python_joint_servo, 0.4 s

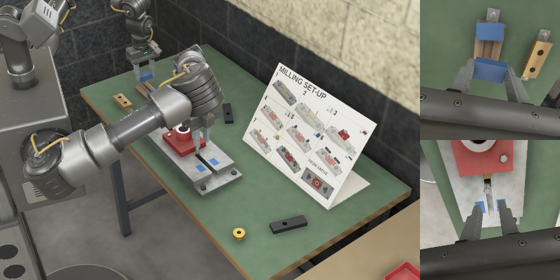R joints 111 2 -109 93 -70 20 70, 505 -25 115, 0 0 -100, 93 36 0, 27. L joints 120 60 -126 114 -76 10 62, 446 437 88, 0 0 -100, -98 -20 0, 47. Torso joints 696. Base. Camera 108 -1228 1163, 26 73 -64, 94 -34 -1
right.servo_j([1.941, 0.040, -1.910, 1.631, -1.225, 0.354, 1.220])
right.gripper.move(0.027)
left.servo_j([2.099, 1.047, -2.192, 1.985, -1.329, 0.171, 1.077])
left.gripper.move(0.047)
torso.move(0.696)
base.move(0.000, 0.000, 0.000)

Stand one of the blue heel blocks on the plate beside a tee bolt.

right.servo_j([1.986, 0.219, -2.051, 1.623, -1.168, 0.385, 0.667])
right.gripper.move(0.054)
left.servo_j([2.080, 0.833, -2.092, 2.140, -1.286, 0.215, 1.473])
left.gripper.move(0.037)
